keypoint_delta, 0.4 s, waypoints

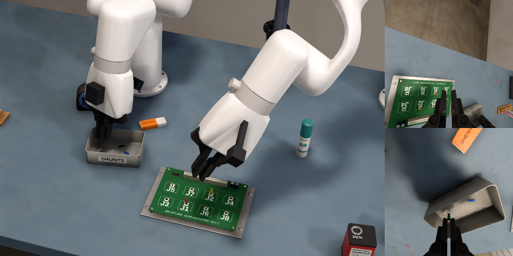R -152 929 1045, -13 97 -20, 81 -1 -58, 4. L 58 839 847, -51 82 -26, -86 -51 9, 8. Camera 996, 3 66 75, 100 -4 0

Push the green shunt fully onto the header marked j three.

R490458434610500513586490506 L500500500496498501504502500
